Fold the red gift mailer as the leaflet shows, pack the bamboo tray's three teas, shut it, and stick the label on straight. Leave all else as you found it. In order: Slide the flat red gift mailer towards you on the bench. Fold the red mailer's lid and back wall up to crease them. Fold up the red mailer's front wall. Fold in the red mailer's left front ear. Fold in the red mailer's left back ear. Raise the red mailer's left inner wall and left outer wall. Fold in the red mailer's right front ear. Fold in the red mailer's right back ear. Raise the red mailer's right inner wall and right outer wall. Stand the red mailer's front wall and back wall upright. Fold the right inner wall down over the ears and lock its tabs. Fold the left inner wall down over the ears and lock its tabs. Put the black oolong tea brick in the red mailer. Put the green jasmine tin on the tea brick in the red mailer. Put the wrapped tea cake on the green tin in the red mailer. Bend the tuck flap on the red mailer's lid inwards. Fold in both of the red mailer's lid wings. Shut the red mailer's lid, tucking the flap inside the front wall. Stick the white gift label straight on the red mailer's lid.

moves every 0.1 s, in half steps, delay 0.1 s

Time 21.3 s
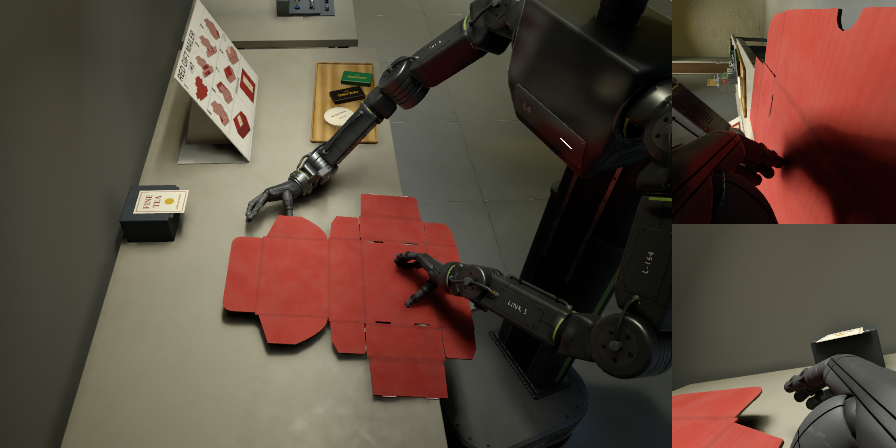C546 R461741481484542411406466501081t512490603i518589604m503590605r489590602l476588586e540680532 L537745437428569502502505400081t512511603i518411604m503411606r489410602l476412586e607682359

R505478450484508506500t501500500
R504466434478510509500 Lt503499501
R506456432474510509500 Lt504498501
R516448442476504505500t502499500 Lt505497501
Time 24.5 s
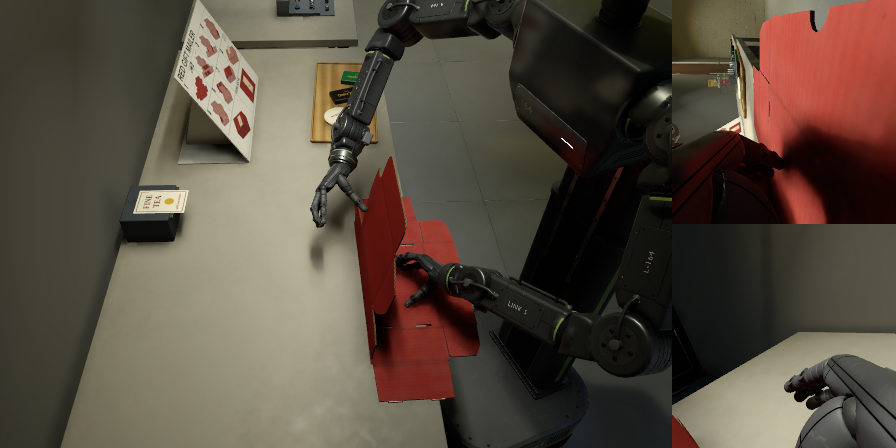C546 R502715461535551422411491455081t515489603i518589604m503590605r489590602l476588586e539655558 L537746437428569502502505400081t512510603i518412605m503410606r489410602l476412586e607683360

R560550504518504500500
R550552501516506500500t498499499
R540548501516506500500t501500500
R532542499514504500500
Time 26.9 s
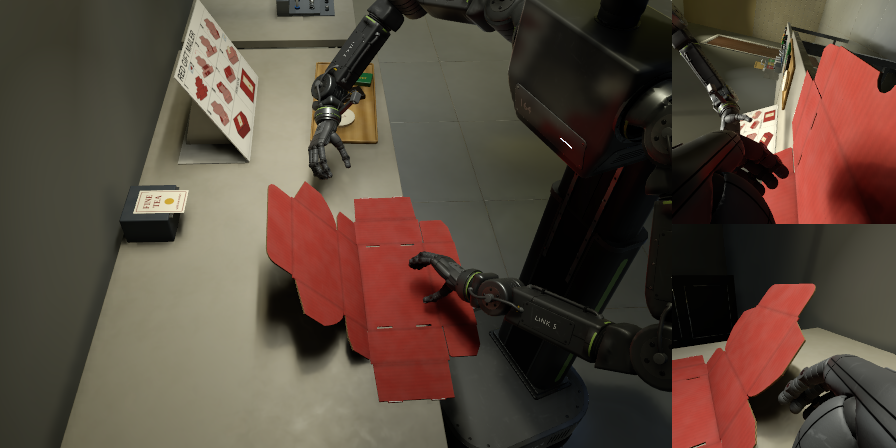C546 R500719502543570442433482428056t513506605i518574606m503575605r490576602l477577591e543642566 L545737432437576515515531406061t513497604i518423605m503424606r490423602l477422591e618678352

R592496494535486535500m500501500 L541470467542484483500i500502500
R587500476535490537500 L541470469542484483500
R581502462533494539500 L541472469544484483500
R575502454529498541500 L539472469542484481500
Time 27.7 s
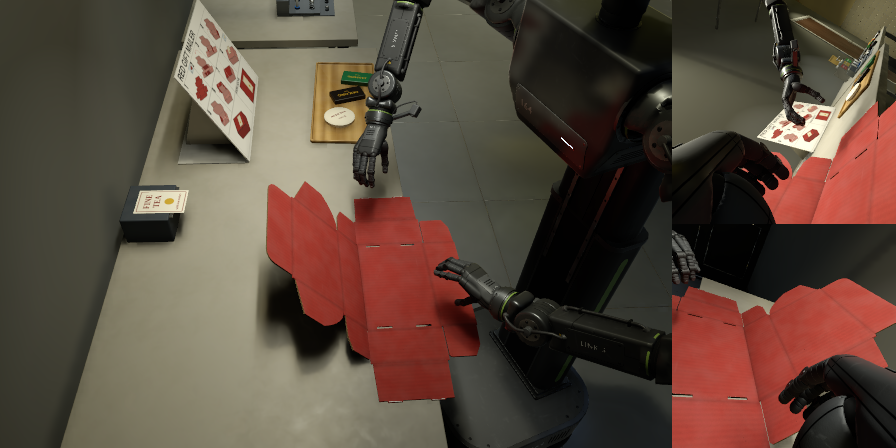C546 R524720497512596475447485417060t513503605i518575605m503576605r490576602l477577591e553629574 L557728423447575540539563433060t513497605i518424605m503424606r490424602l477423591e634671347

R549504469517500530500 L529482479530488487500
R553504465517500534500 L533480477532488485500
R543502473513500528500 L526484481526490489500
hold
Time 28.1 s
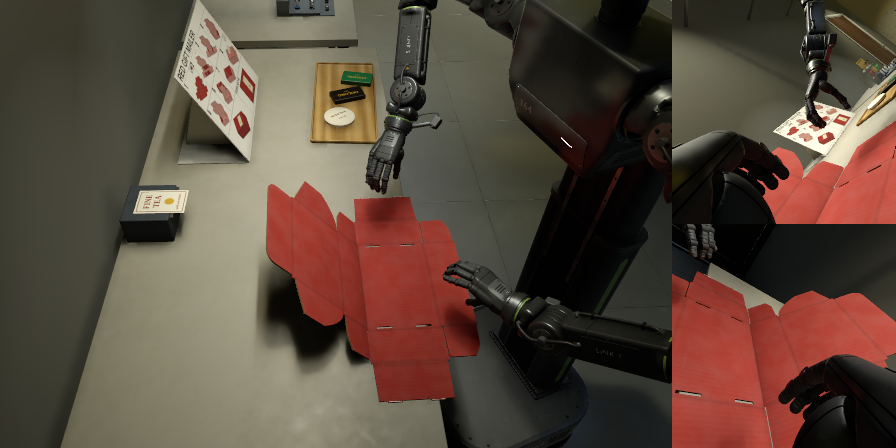C546 R531721492496598483449483416060t513503605i518575605m503576605r490576602l477577591e553631574 L562725420450572548548569446060t513497605i518424605m503424606r490424602l477423591e639668345

hold
hold
hold
hold
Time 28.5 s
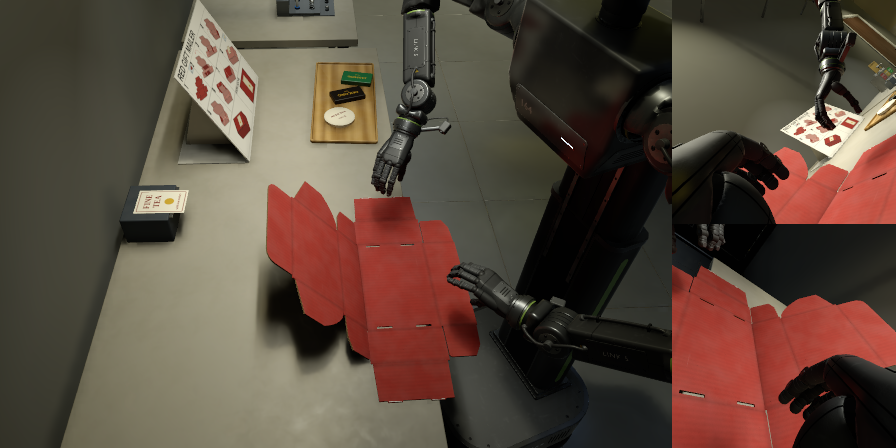C546 R533721491491598485450482415060t513503605i518575605m503576605r490576602l477577591e552633574 L563724419450571550550571450060t513497605i518424605m503424606r490424602l477423591e640667345

hold
hold
L504500502
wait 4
B498502495
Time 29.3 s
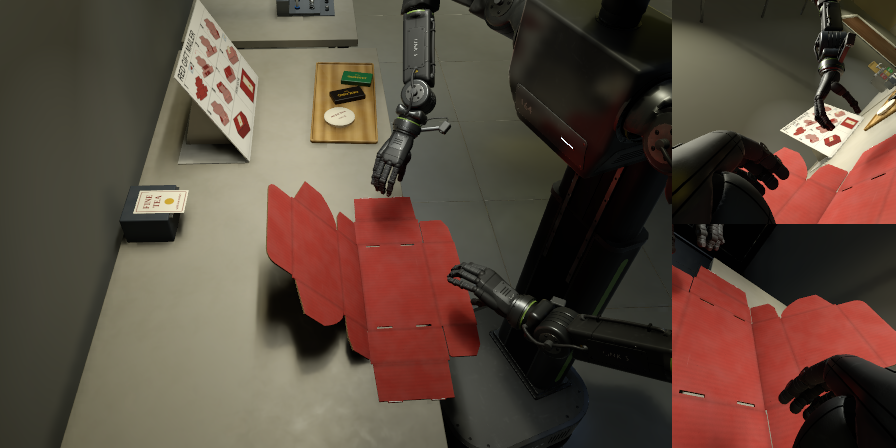C546 R533721491491598485450482415060t513503605i518575605m503576605r490576602l477577591e552633574 L563724419450571550550571450060t513497605i518424605m503424606r490424602l477423591e640667345

B492509482
B484518464
B477525448
B472530438
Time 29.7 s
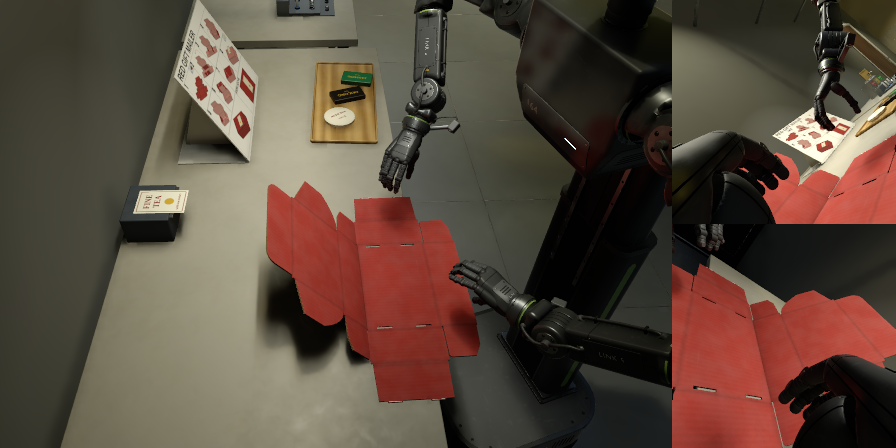C546 R540721494491598485444483419060t513503605i518575605m503576605r490576602l477577591e563633575 L565724421454571553546570446060t513497605i518424605m503424606r490424602l477423591e639667342

B470533434
B472532435
B475528442
B481522455
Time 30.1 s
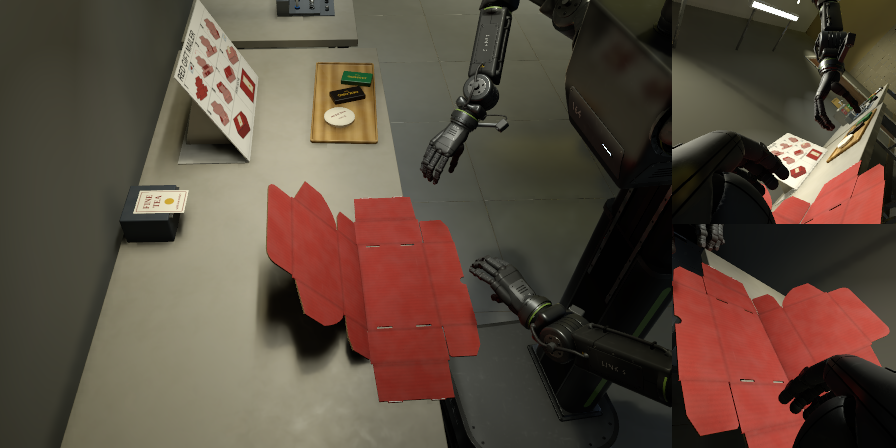C546 R565720500487598488430482431060t513503605i518575605m503576605r490576602l477577591e600633575 L576724423465571561535571439060t513497605i518424605m503424606r490424602l477423591e632667332

B488514472
hold
hold
R496502504
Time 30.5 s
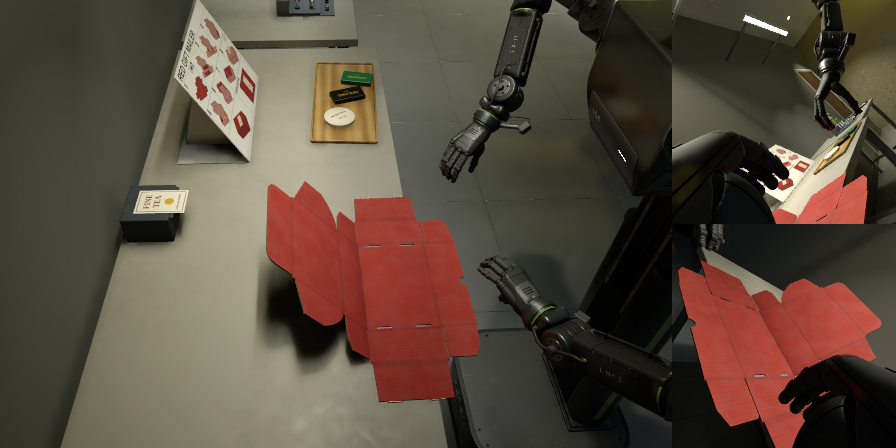C546 R573720500486598489425482436060t513503605i518575605m503576605r490576602l477577591e618633572 L579724422469570564530571436060t513497605i518424605m503424606r490424602l477423591e627667328

hold
hold
hold
hold
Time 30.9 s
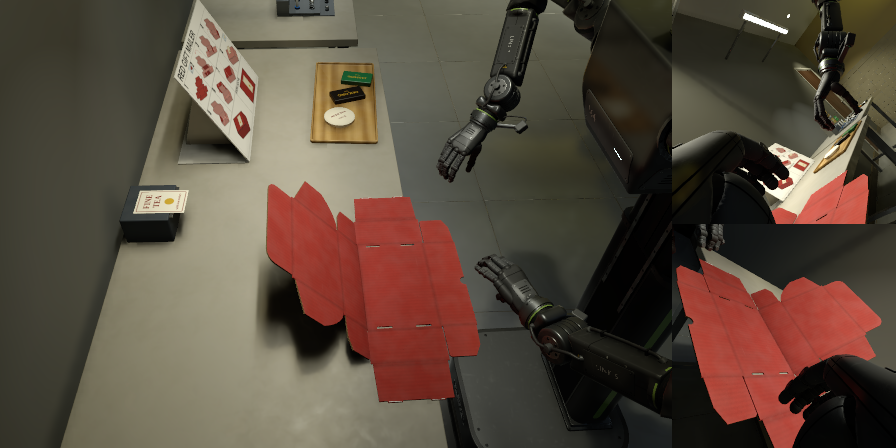C546 R572721501487598488425482436060t513503605i518575605m503576605r490576602l477577591e618633573 L578724423469571564531571436060t513497605i518424605m503424606r490424602l477423591e627667328

hold
hold
R479508475514496498500 L492520490504488504500
R459516447526490493500 L482540482508474506500
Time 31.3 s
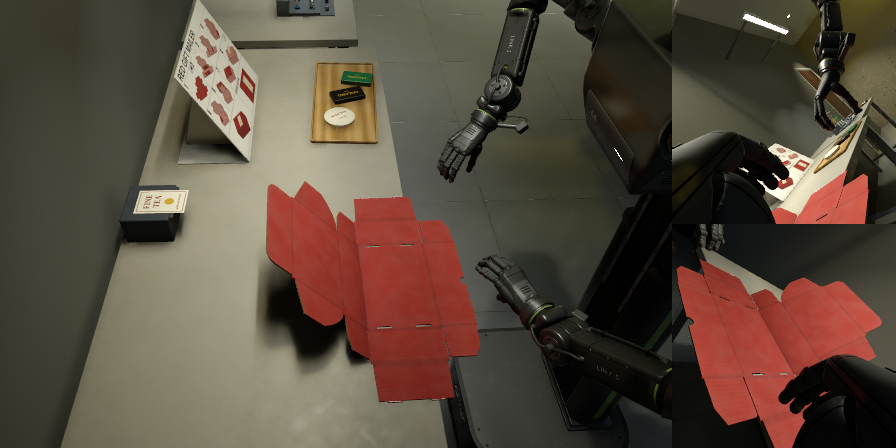C546 R572721501487598489425483436060t513503605i518575605m503576605r490576602l477577591e618633573 L578724423469571564531571436060t513497605i518424605m503424606r490424602l477423591e627667328

R442524422538484491500 L475558477510462508500
R438528410542478489500 L475566481512458510500
R433530404542472491500 L482572494512456510500
R431532400538466491500 L488576508510454510500
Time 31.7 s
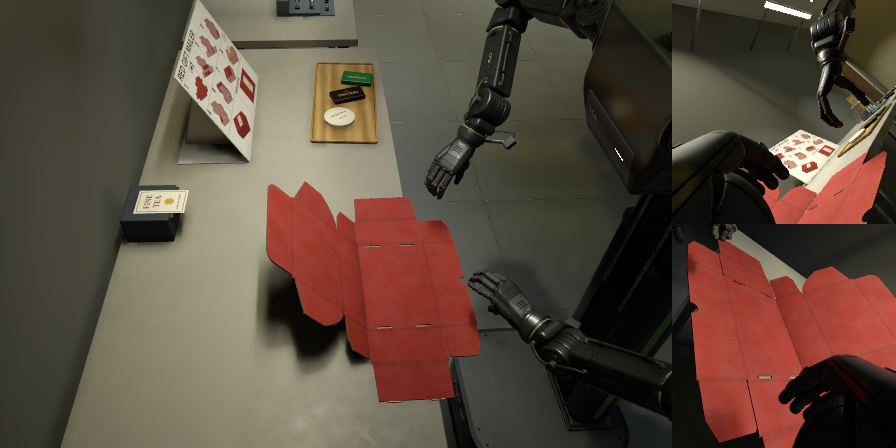C546 R563725490491599506430498429060t513503605i518575605m503576605r490576602l477577591e607644568 L574733420455565561538576447060t513497605i518424605m503424606r490424602l477423591e633674333

R425532396530462491500e363558402 L493578520510454510500
R421532394522458491500 L493576526510456510500
R421532398512456490500 L483558520508468508500
R423532402504456490500 L468536511
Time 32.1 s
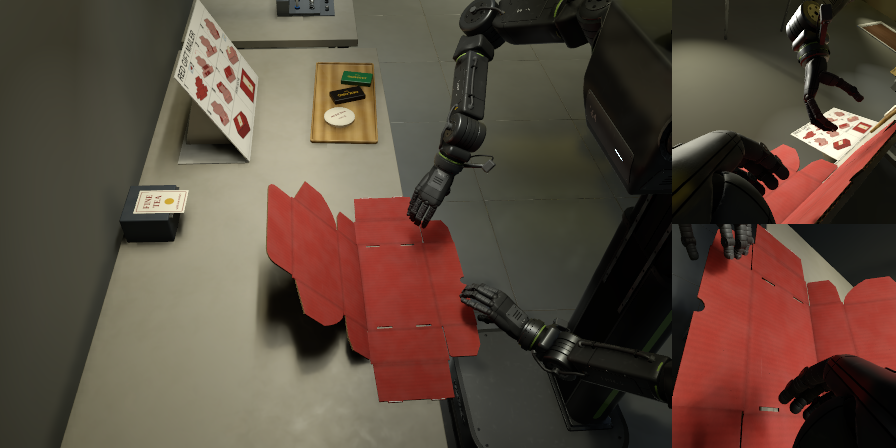C546 R551730474493598521446514417060t513503605i518575605m503576605r490576602l477577591e586655554 L571744423438559552545581462060t513497605i518424605m503424606r490424602l477423591e641686347

R428530408496456486500 L458518503
R432528414490456484500 L456508499
R434524420487458480500 L466504499
R438524428486462482500 L482502498
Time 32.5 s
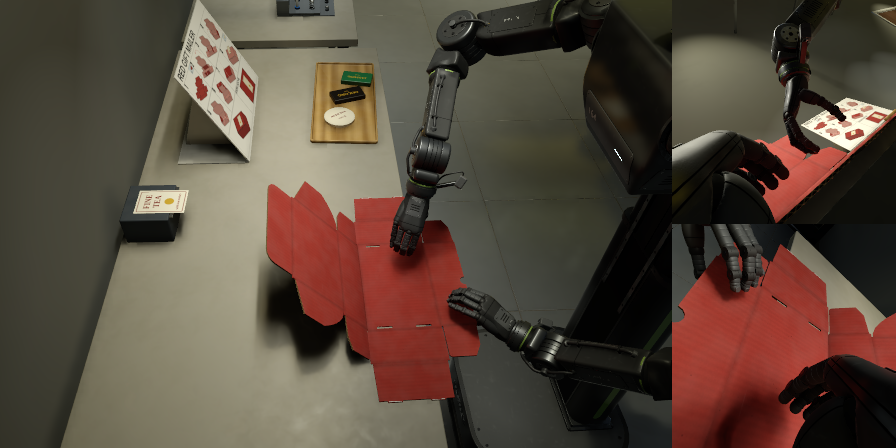C546 R540736460497598518469517406060t513503605i518575605m503576605r490576602l477577591e570656539 L565748423435557550546582466060t513497605i518424605m503424606r490424602l477423591e640691354

R455528447488474486500
R473538471
R492544488
R500548498 L504494502
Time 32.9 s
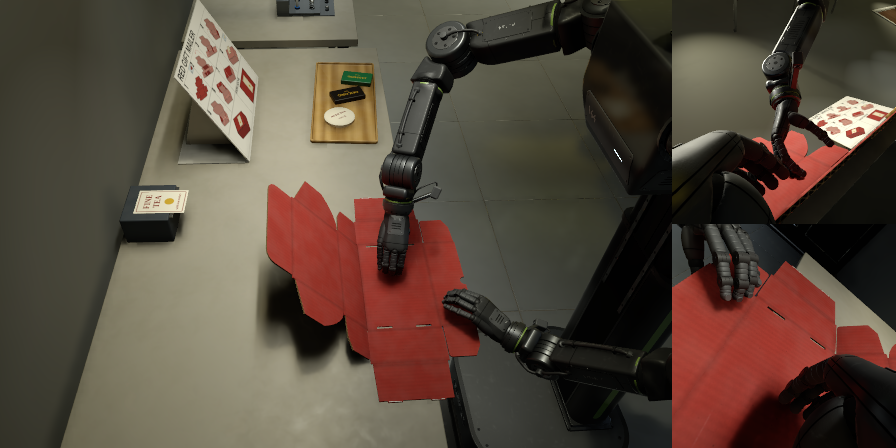C546 R533741451502599513484513402060t513503605i518575605m503576605r490576602l477577591e563656526 L563748423435557549546582466060t513497605i518424605m503424606r490424602l477423591e638691355

R502536500 L510476502
Re500508490 L514456502498500498500
Ri500502500 L506442502492500490500
Ri500503500m500503501 L492436504486500482500
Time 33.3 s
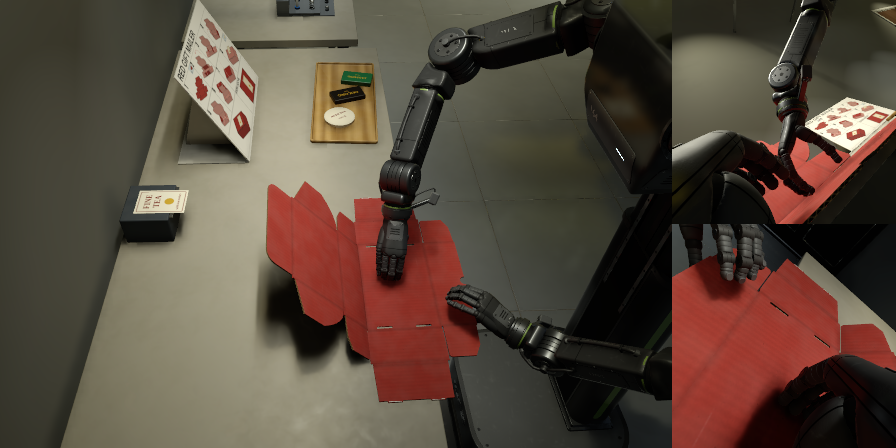C546 R532744451502599510484510402057t513503605i518573605m503573605r490576602l477577591e563659524 L565744423435558549546582465061t513497605i518424605m503424606r490424602l477423591e640690353

Ri500504500m500504501 L478436505481500474500
Rm500505501 L466436507479500473500t499498500
Ri500505501 L458442507479502471500t498496500
Ri500506501m500506501 L450448507477502471500t498494500
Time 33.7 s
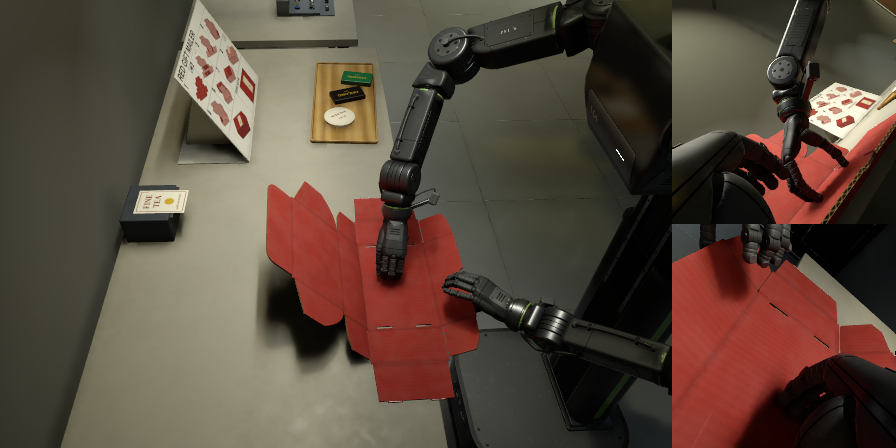C546 R532744451502600509484510402057t513503605i518573605m504573605r490576602l477577591e563659524 L562736424442569543555573459064t514501604i518424605m503424606r490424602l477423591e646687350

Ri500506500m499507501 L442458506477502471500t498493501
Ri500507500 L436468504477500469500t498493501e506544592
L430482502477500469500t498493501e481546595
Ri500508500m500506501 L428492500477500469500t498492501
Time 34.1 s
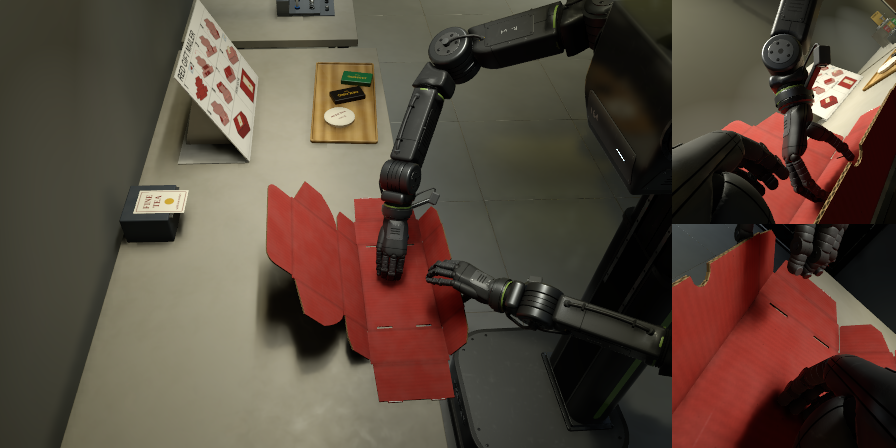C546 R532744451501600509484509402058t513503605i517573606m503575605r490576602l477577591e563659524 L554729425456583534566555450064t513501604i518424605m503424606r490424602l477423591e649691359

Ri500508499 L428502500479500473500t498491500
L430512498483498478500t498490500
L438518498t497490500
L448520497
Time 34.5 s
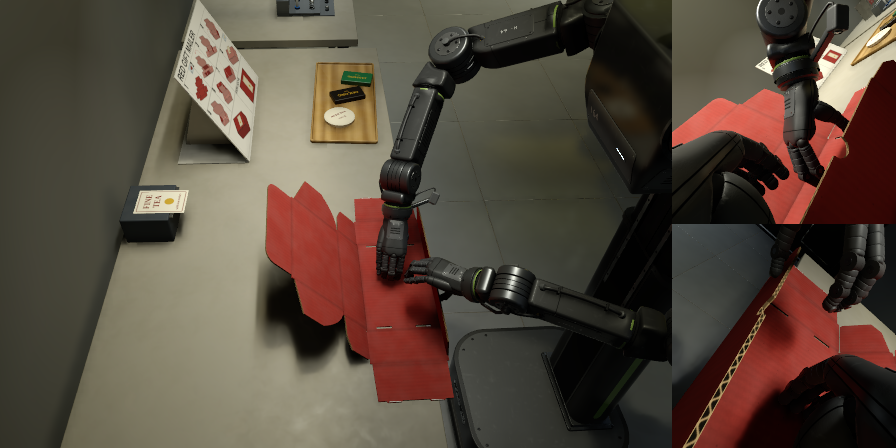C546 R532744451501600509484509402059t513503605i517574605m503576605r490576602l477577591e563658524 L544730424469592524573540445061t514498604i518424605m503424606r490424602l477423591e642697370

Ri500508499 L464516499498500498500
L484510496
Ri500509499 L518494486502500506500t496492500
L551484473506500510500t496492500
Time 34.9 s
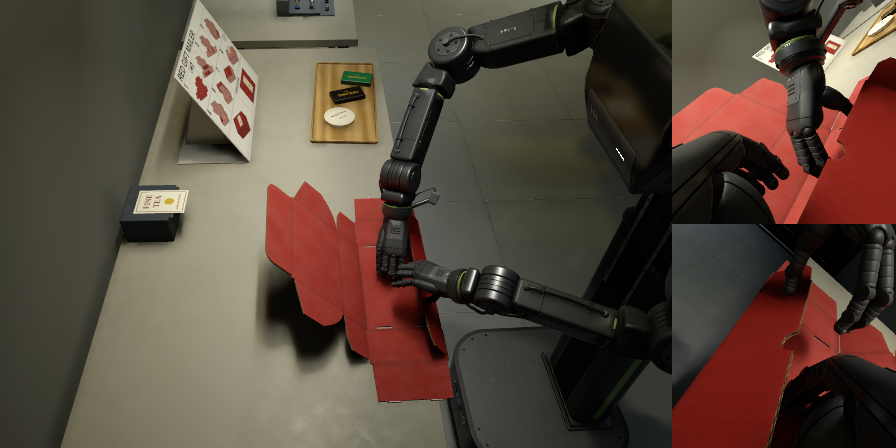C546 R532744451501600509484509402059t513503605i518574605m503576605r490576602l477577591e563658524 L539731424470593523574537444060t514497604i518424605m503424606r490424602l477423591e636698371

L567484460510500516500
Ri500509499 L567492452515500520500t496497500
L561500450517500522500t497500500
Rm499505502 L555508449517500520500t499498500i500503500m500503500r500503500l500503501
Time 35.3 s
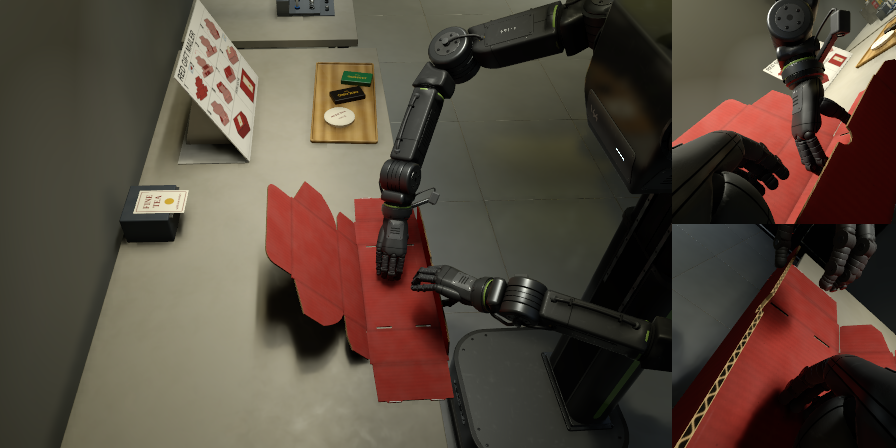C546 R532744451501600509484509402060t513503605i518575605m504576605r490576602l477577591e563658524 L549729419463589528571546447053t512490605i518424605m503424606r490424602l477423591e645694364

L541522447506496506500t501497500i500502500m500501500r500506500l500505501
Ri500510499 L528538443496490490500t502487498i500506500m500503499
Rm499505502 L516548442485486478500t502478496i500511500m500505499e537504529
L511550446481486472500t500506500i500502500m500503500
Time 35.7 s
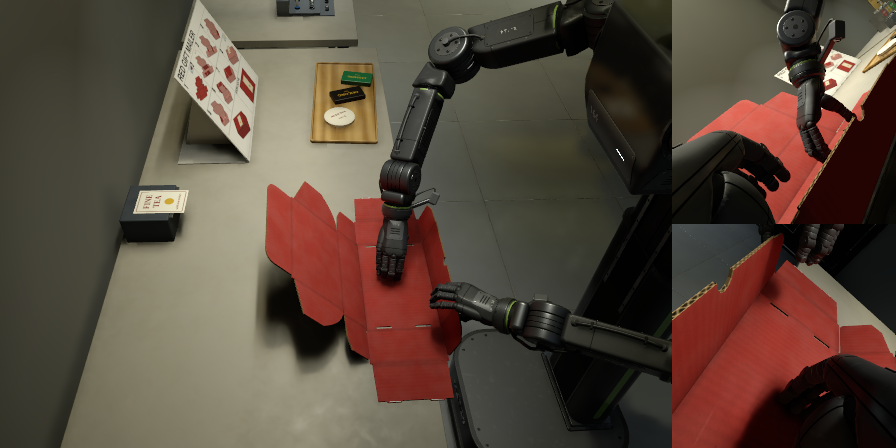C546 R532744451501600509484509402060t513503605i518576605m503575605r490576602l477577591e563658524 L555732410460587529571550450043t513483604i518429605m503427605r490429602l477428592e651687352

L507538460485488478500t499515501l500499500
hold
Ri501506499m499506502 L502510490496496494500t500506500r500499500
hold
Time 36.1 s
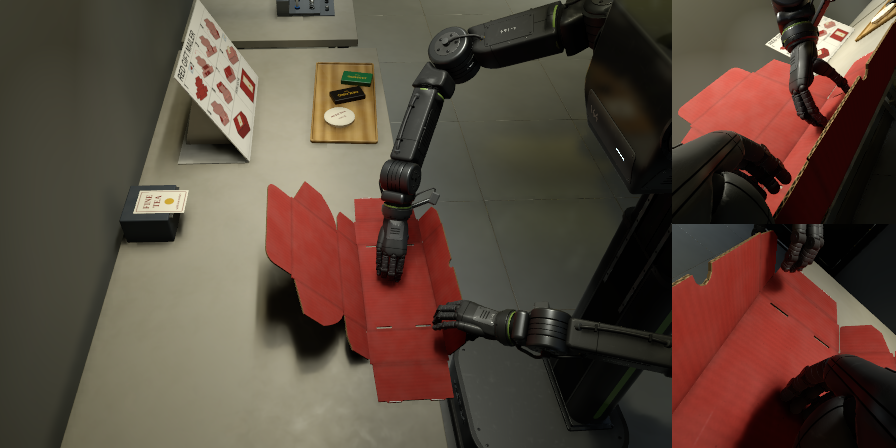C546 R532744451501600509484509402062t513503605i518580605m503575605r490576602l477577591e563658524 L557738404468592521578538451050t512493604i518430605m503429605r490429602l476427592e655688357

Ri500501500
Ri500499500
Ri500498501m499508503
Ri500497501m499508502
Ri500496501m499509502 L496500500
Ri500495501 L494500502
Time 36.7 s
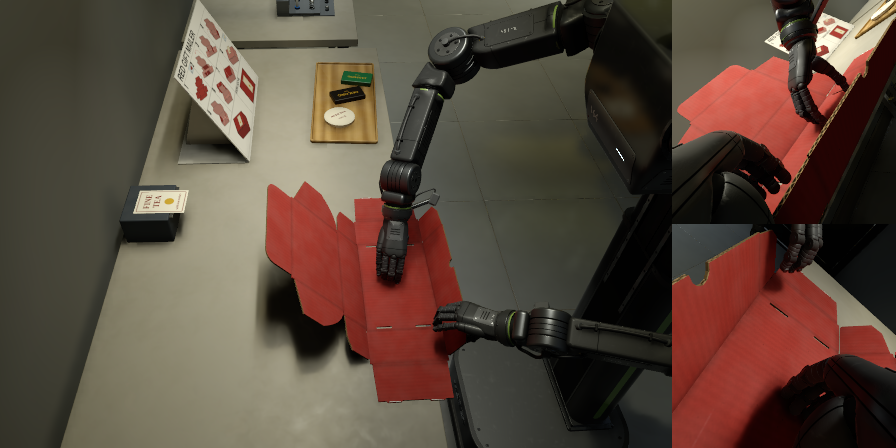C546 R532744450501600509484509402062t513503605i518582605m503574605r490576602l477577591e563658524 L557738404468593520579538451051t513493604i518430605m503429605r490429602l476427592e655689358

Ri500493501m499510502
Ri500492500
Ri500491500m499511502
Ri499491500
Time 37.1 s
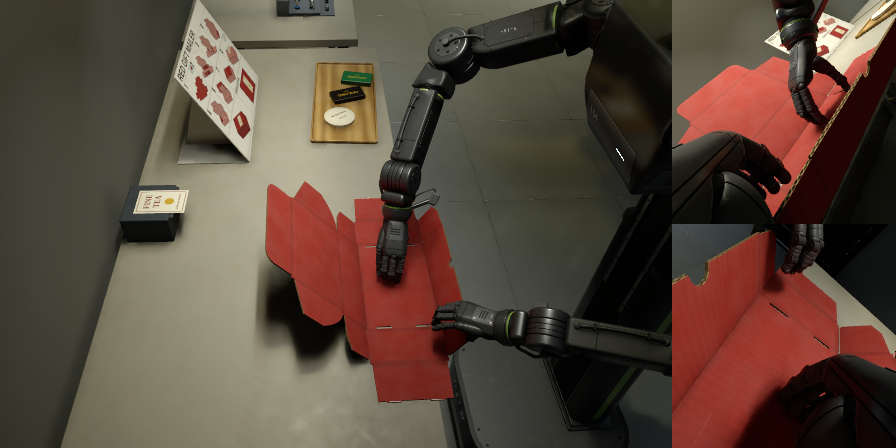C546 R532744450501600509484509402061t513503605i518580605m503574605r490576602l477577591e563658524 L556738404468593520579538451051t513493604i518430605m503429605r490429602l476427592e655689358

Ri499493501m499512502
Ri499494501m499512502
Rm499513502 L492500496
Ri500495500 L478494491500502500500
L460486489
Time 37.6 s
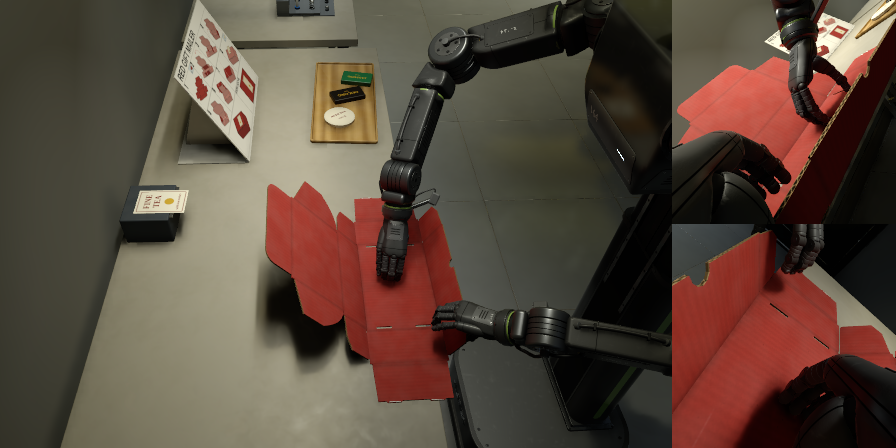C546 R532744451501600509484509402059t513503605i517575605m503574605r490576602l477577591e563658524 L556738404468593520579538451051t513493604i518430605m503429605r490429602l476427592e655689358

Rm500514501 L448476495
Ri500498500 L442470508
L443466522t500499500
Ri500500501m499514501 L445466535
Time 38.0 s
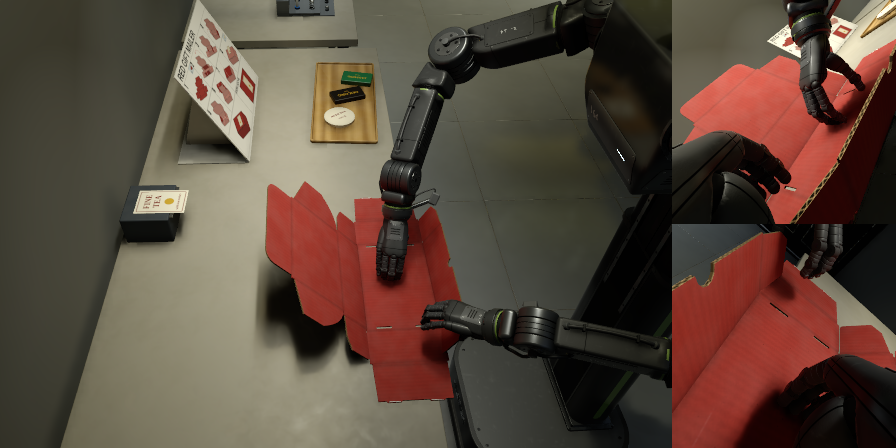C546 R532744451501600509484509402058t513503605i518572605m504574605r490576602l477577591e563658524 L551735403468593520578538450051t513493604i518430605m503429605r490429602l476427592e649690357

Ri500501500 L453470549
Rm499515501 L462478559t500497500
Ri500502500 L474486569t500496500
Ri500502500 L486494570
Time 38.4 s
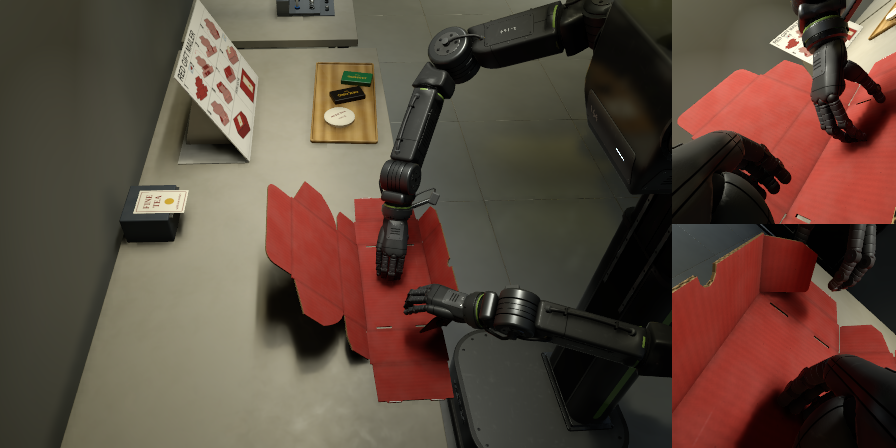C546 R532744451501600509484509402058t513503605i518573605m504575605r490576602l477577591e563658524 L542730410468593520578538450052t512494604i518430605m503429605r490429602l476427592e642695364

Ri500503500 L498502568t500496500
L508508560t501496501
Ri500503500 L513510548
Ri500504500 L515510536
